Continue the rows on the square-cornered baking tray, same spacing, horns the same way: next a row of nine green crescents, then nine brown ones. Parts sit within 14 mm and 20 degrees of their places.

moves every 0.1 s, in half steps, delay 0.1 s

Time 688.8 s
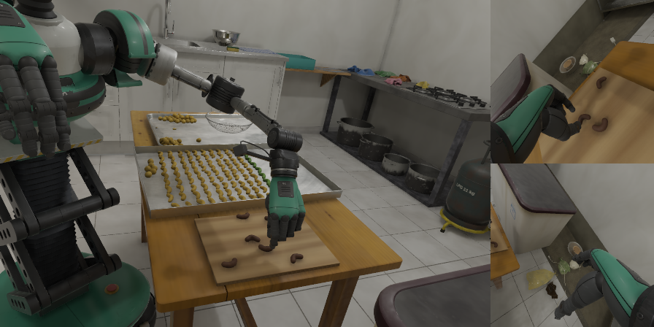C525 R444537345501600500577499437096t515488623i521606624m504606625r487607622l472604602e359533327 L531608401500600500492500600011t515472624i515435625m507456574r490460566l479461559e493557499

L498522499t500495500i500504500
L500516500
L499508502t500496500i500504500
L499510502502500501500t500495500i500504500
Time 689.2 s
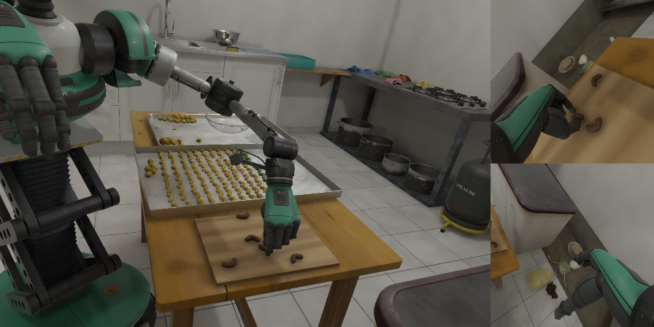C525 R444537345501600500577499437096t515488623i521606624m504606625r487607622l472604602e359533327 L529614400500600499492501600007t515469625i515437625m507456574r490460566l479461559e492559499

Lt501494500i501505500
Lt501493500i501506500
Lt500491499i501507500
Lt500490498i501508499
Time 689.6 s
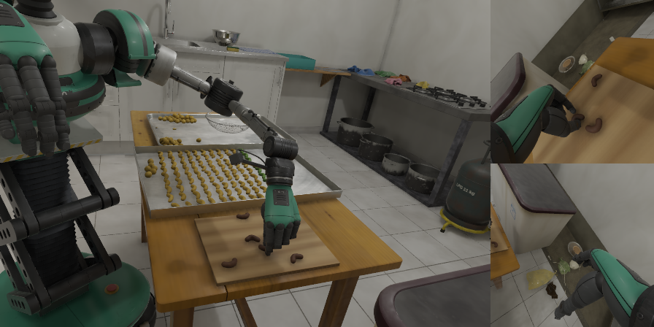C525 R444537345501600500577499437096t515488623i521606624m504606625r487607622l472604602e359533327 L529614400500600499492501600006t515468626i515438626m507456574r490460566l479461559e492559499

L499510504t500491499i501510499
L500506506t501493498i501508498
L500496506t501491497i502510496m500501497r500500497l500500498
L501484504i502510496m500500497
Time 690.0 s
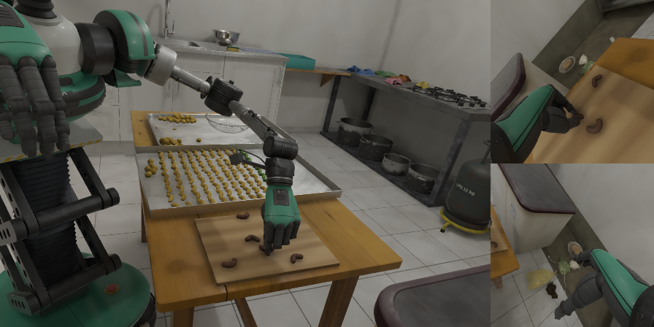C525 R444537345501600500577499437096t515488623i521606624m504606625r487607622l472604602e359533327 L529614400501600499492501600000t515463626i515441627m507456574r490460566l479461559e492559499

L502474501m500500497r500500497l500500497
L500472500t501492498i501506498m500500497r500500497
L498482499m500500497l500499498
Lr500499498
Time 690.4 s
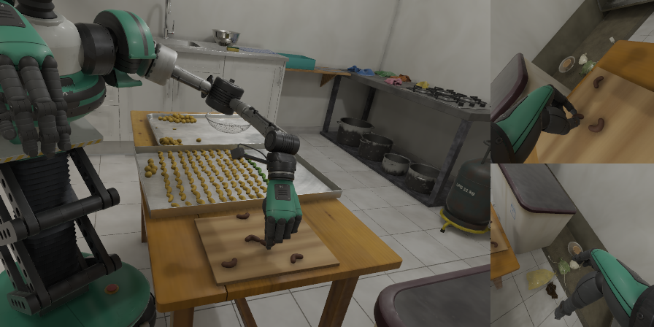C525 R444537345501600500577499437096t515488623i521606624m504606625r487607622l472604602e359533327 L529610401500600500492500600000t515463625i516442626m507456570r490460562l479461556e493558500

hold
hold
L501482509500494500500
L503468522500488500500
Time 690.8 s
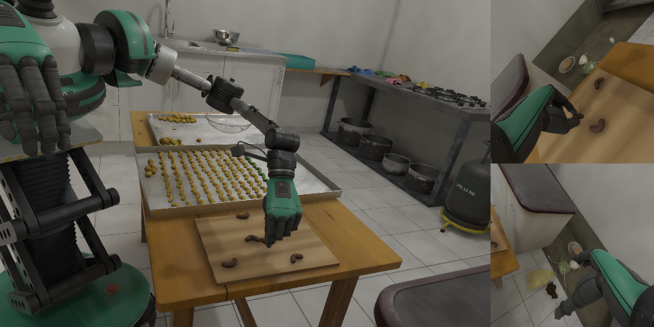C525 R444537345501600500577499437096t515488623i521606624m504606625r487607622l472604602e359533327 L529609401500600500492500600000t515463625i516442626m507456568r490459561l478460555e493557500

L506468544500476500500e495472551
L506482561500466500500
L508492573498460499500
L508498575500460500500t501492498i501507498
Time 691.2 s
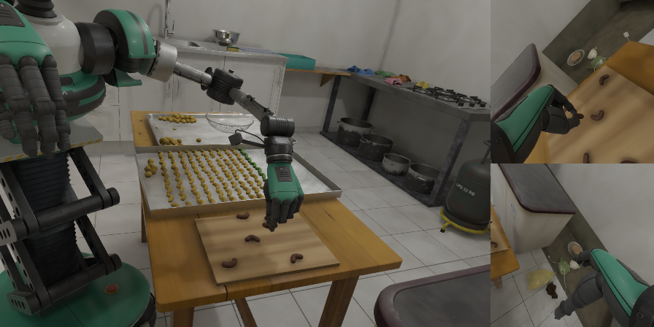C525 R444537345501600500577499437096t515488623i521606624m504606625r487607622l472604602e359533327 L530604410500600500473500596000t515462625i516442626m507456568r490459561l478460555e492553508

L508498573500460500500t501492497i501508497l501500499
L509498571500460500500t501491497m500500499r500499499
L508500573500458500500
L508498575500458500500r500499499l500500499
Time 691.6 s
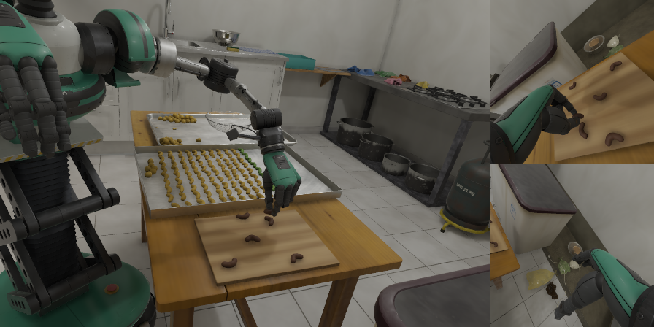C525 R444537345501600500577499437096t515488623i521606624m504606625r487607622l472604602e359533327 L532604423500600500450500587000t515462625i516442626m507456568r490459560l479460555e487547522

L508498575500460500500
L508500573500460500500
L508500573500458500500
L508500573502458501500
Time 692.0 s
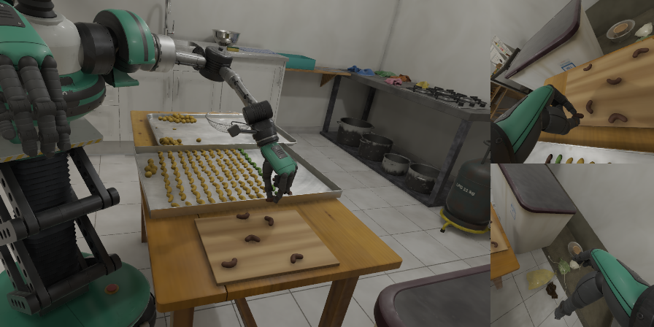C525 R444537345501600500577499437096t515488623i521606624m504606625r487607622l472604602e359533327 L534604440501600499425501566000t515462625i516442626m507456567r490458560l479460554e482540532

L508498573502460501500
L508498573500460500500
L508500573500458500500
L506500572500458500500
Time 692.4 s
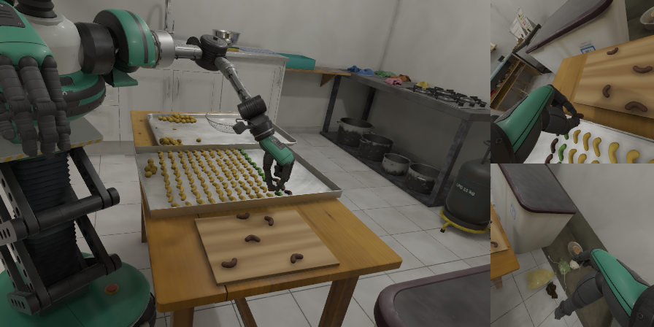C525 R444537345501600500577499437096t515488623i521606624m504606625r487607622l472604602e359533327 L535604453501600500411501545000t515462625i516442626m507456567r490458560l479460554e477533538

L508498573500460500500
L508498575500460500500
L508500575502458501500
L508500573502458501500
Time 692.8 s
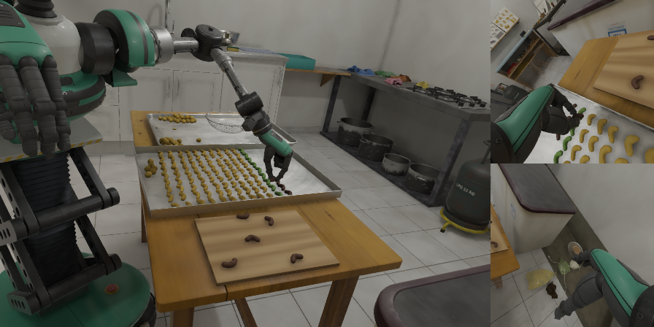C525 R444537345501600500577499437096t515488623i521606624m504606625r487607622l472604602e359533327 L537604468501600499402501518000t515462625i516442626m507456567r490458560l479460554e472526542

L508500573500460500500e481486512
L508500573500460500500
L508498573500460500500
L506500572502460501500
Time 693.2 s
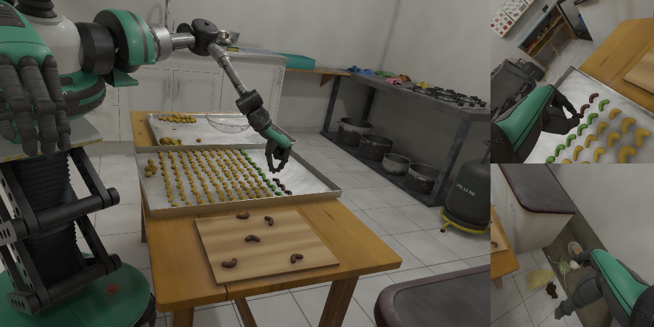C525 R444537345501600500577499437096t515488623i521606624m504606625r487607622l472604602e359533327 L538604485500600499401500485000t515462625i516442626m507456567r490458560l479460554e468522545

L507506570502460501500
L506516566502464501500
L506536549500478500500
L503552527
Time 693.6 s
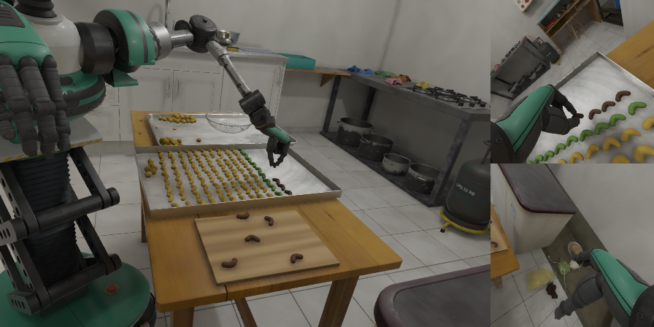C525 R444537345501600500577499437096t515488623i521606624m504606625r487607622l472604602e359533327 L540606498500600500408500460000t515462625i516442626m507456567r490458560l479460554e466520546

L499552510
L499538502t501494498i501506498m500500499
L498522499t500498500i500502500
L500510500t500501500i500499500m500500501
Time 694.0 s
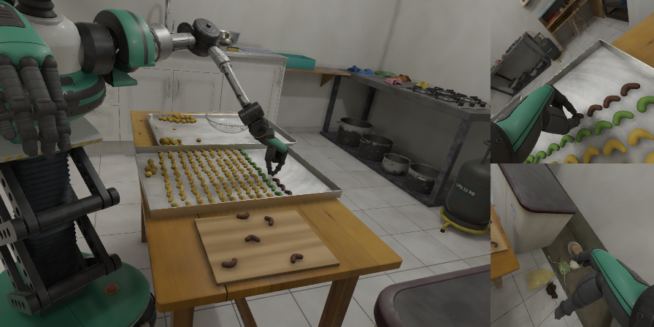C525 R444537345501600500577499437096t515488623i521606624m504606625r487607622l472604602e359533327 L540615501500600500409500459000t515462625i516442626m507456567r490458560l479460554e468522545

Lt500501500i500499500m500500501
L502500501t500502499i500498499
Lt500502500i500498500
Lt500507500i499494500m500500501r500500501l500500501
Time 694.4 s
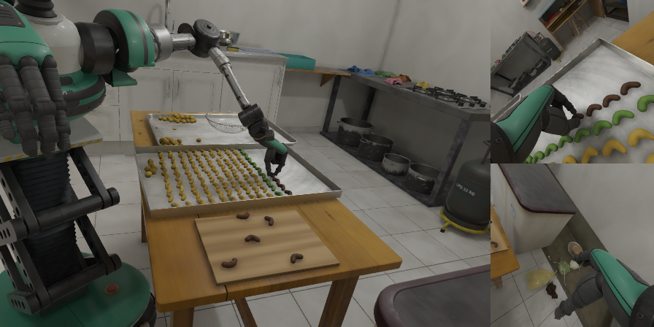C525 R444537345501600500577499437096t515488623i521606624m504606625r487607622l472604602e359533327 L540616501500600500409500459002t515465625i516440626m507456568r490458560l479460554e468523544

Lt500506500i499495500m500501503r500500502l500501502
Li500498500m500501504r500500503l501502503
Lt500501500m500501504l501502503
L500486500t500502500i500499500r500500502
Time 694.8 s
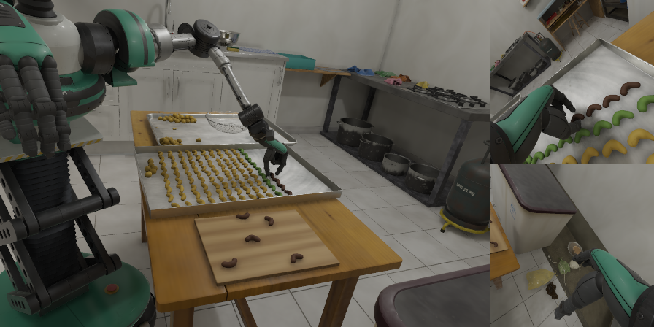C525 R444537345501600500577499437096t515488623i521606624m504606625r487607622l472604602e359533327 L540616501500600500409500459009t515470625i515435626m507457570r490458561l479461556e469523544

L501460498m499500502r500500502l500500502
L499442478
L493438442m500499501
L488454407r500501501l500499501
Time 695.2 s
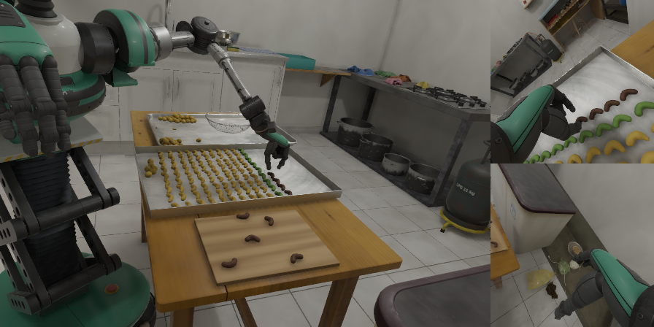C525 R444537345501600500577499437096t515488623i521606624m504606625r487607622l472604602e359533327 L540608498500600500409500459011t515472625i515435626m506457573r490458564l479462558e467521545

L487478387500502500500
L487496381
L486500378500502500500r500501501
L486500378500504500500
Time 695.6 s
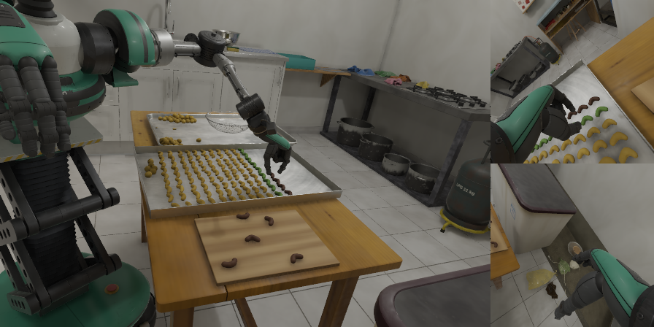C525 R444537345501600500577499437096t515488623i521606624m504606625r487607622l472604602e359533327 L537604476500600500408500460012t515472625i515434626m507456574r490459565l479461559e475530540

L484500378
L486500378e551566416
L485500380500502500500e545560408
L485502391
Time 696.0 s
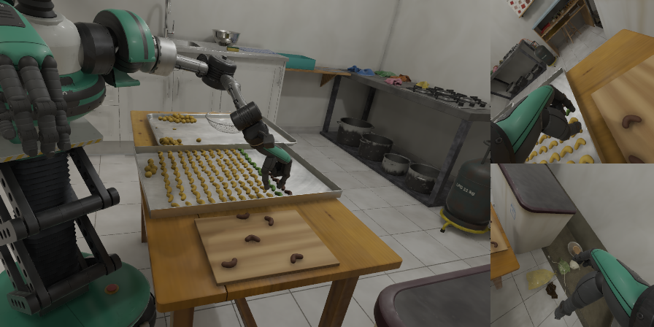C525 R444537345501600500577499437096t515488623i521606624m504606625r487607622l472604602e359533327 L535604451500600500408500462012t515472625i515434626m507456574r490460566l479461559e486545525

L486506408
L490510431
L494516456
L497516478
